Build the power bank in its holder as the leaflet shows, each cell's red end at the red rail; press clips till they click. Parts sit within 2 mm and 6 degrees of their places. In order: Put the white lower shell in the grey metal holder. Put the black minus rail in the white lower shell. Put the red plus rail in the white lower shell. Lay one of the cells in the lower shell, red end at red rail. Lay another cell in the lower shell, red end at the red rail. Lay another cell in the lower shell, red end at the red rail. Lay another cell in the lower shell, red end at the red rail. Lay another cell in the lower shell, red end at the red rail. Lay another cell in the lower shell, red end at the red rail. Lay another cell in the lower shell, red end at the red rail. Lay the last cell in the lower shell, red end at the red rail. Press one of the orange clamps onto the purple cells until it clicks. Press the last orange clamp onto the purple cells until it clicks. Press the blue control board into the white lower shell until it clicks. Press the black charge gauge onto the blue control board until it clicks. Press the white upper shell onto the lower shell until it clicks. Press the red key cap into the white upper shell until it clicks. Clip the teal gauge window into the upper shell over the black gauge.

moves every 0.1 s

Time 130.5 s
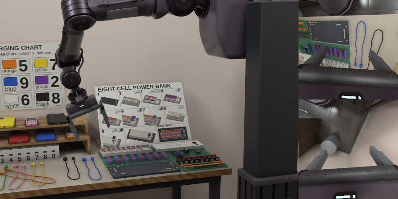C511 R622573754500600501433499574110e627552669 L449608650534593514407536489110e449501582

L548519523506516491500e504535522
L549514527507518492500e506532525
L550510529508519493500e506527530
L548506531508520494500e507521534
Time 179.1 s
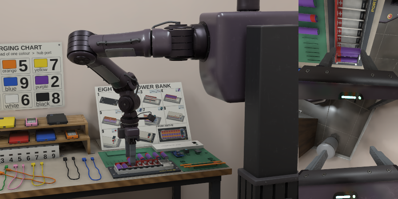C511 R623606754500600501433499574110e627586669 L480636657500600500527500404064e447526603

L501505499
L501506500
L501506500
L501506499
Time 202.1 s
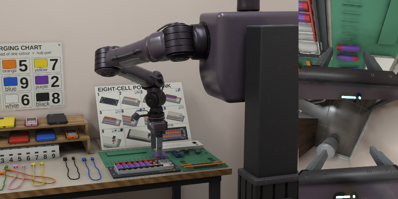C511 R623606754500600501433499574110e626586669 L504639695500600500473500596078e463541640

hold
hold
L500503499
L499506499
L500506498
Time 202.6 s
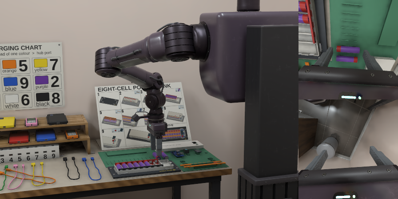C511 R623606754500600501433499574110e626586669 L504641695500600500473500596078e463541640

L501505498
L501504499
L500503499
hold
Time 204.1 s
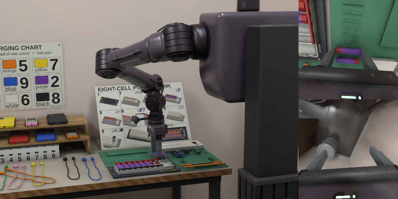C511 R623606754500600501433499574110e626586669 L504642695501600500473500596064e464542640

L499477493500517500500
L498478487500533501500
L498485483500544501500
L498495481500549500500
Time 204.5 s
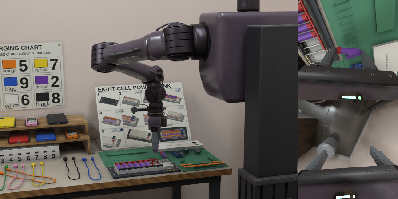C511 R623606754500600501433499574110e626586669 L503633690500600500518500598064e460536637

L498499481500551500500e494490494
L498499481500551500500e495489495
L498499481500551500500
L498500481500551500500
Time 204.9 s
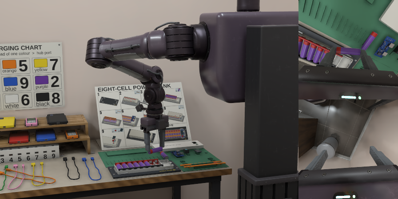C511 R623606754500600501433499574110e626586669 L503633682500600500583500556064e457532633

L498499481500552500500
L498499481500552500500
L498499481500552500500e496490494
L497499481500551500500
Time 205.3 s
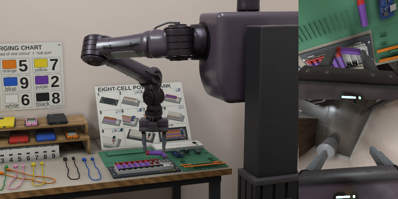C511 R623606754500600501433499574110e627586669 L502633673500600500598500479064e454529629

L498499481500551500500
L498500481499551500500
L498500482499548500500
L498501485500542500500
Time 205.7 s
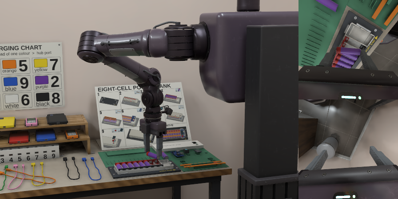C511 R623606754500600501433499574110e626586669 L501633666500600499555499417064e452526624

L499503489500529500500
L500505493500517500500e500497502
L501504497500508500500e500497504
Le501500503
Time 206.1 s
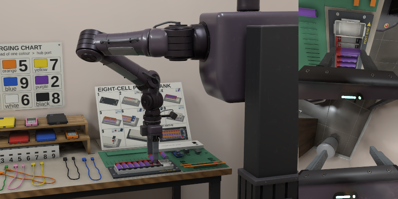C511 R623606754500600501433499574110e626586669 L501635663500600500527500404064e452526624

hold
hold
L501500499
L501502499
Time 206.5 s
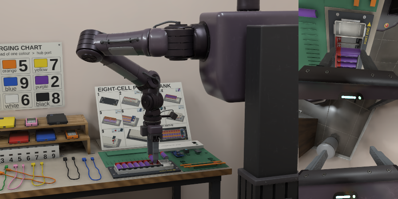C511 R623606754500600501433499574110e627585669 L501635663500600500527500404064e452526624

L501504499
L501505499
L501506499
L500506499
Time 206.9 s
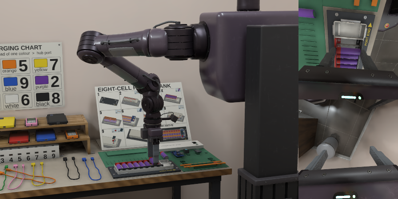C511 R623606754500600501433499574110e627585669 L501638663500600499527499404064e452527625

L500506499
L501505499501500500510
L501503499501500500508
hold
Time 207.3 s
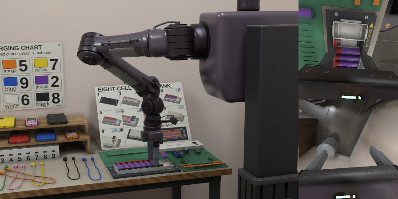C511 R623606754500600501433499574110e627585669 L501640663500600500527500404073e453528625

hold
hold
hold
hold
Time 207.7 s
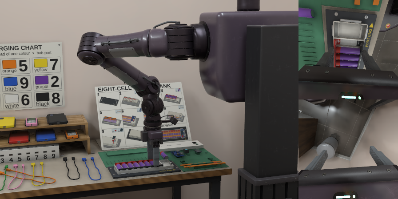C511 R623606754500600501433499574110e626585669 L501640663500600500527500404072e453528625

hold
L502494503
L504490510500500500506
L509491523
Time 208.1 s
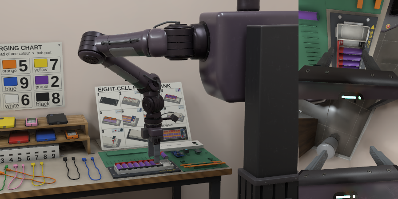C511 R623606754500600501433499574110e626585669 L502638666500600500527500404072e453527626

L514495536
L517498544
L518500547
L518500545
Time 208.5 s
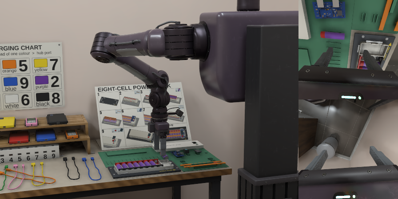C511 R623606754500600501433500574110e627585669 L509637686500600500527500404078e461528641

L516501539
L510503526
L505505513
L502503504
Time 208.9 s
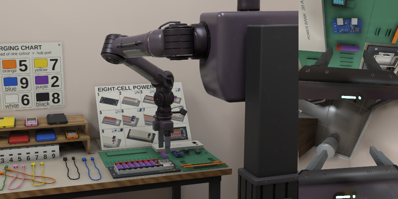C511 R623606754500600501433499574110e627586669 L512639697500600500527500404078e469530650

hold
hold
hold
L500503499
L499506499
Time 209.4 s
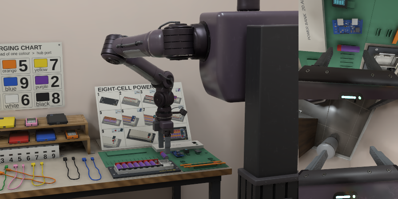C511 R623606754500600501433499574110e627586669 L512640697500600500527500404078e470531650

L499507499
L500506500
L500504499
L500502498
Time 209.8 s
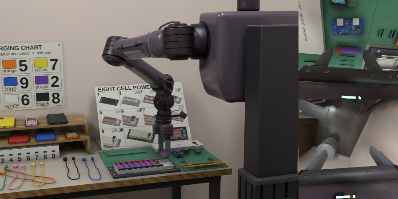C511 R623606754500600501433499574110e627585669 L512643697500600500527500404078e470532651

hold
L500500499
L500500499500500500475
L500499499
hold
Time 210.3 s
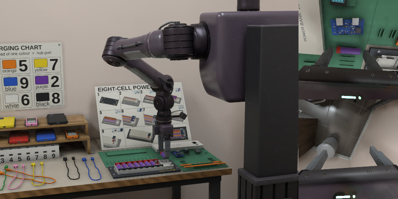C511 R623606754500600501433499574110e627586669 L512643697500600500527500404078e470533651

hold
hold
hold
hold
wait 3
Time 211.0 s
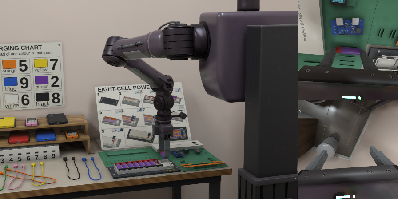C511 R623606754500600501433499574110e627586669 L512643697500600500527500404064e470533651

L500493499
L500487497
L498480490e493488495
L496477482e488486490
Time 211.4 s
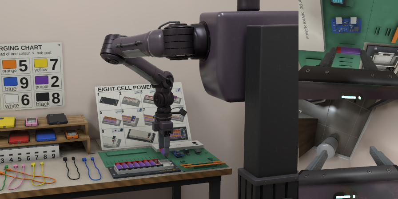C511 R623606754500600501433499574110e627585669 L512638695500600500527500404064e468529649

L493483469e483490483
L491491459e480495477
L490496456e480498474
L490500456e482499474
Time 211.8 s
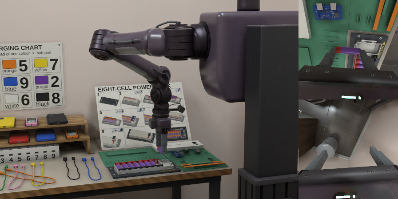C511 R623606754500600501433499574110e626586669 L509633679500600500527500404064e459526638

L492501460
L494501467
L496503479
L498505489
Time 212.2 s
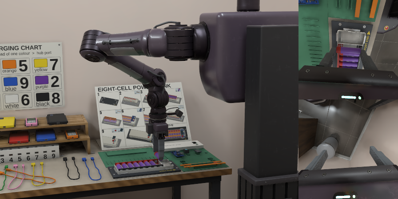C511 R623606754500600501433499574110e626586669 L506634665500600500527500404064e454526628

L500504495
hold
hold
hold
L500500499
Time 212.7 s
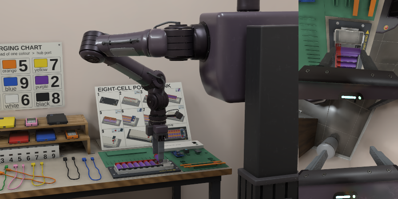C511 R623606754500600501433499574110e627586669 L506635664500600500527500404064e454527628

L500502499
L500504500
L501505500
L501506499
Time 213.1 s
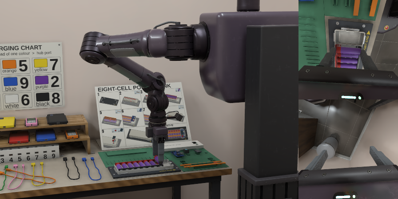C511 R623606754500600501433499574110e626586669 L506637664500600500527500404064e454528628

L500506499
L500506499
L501506499500500500510
L501503499500500500508
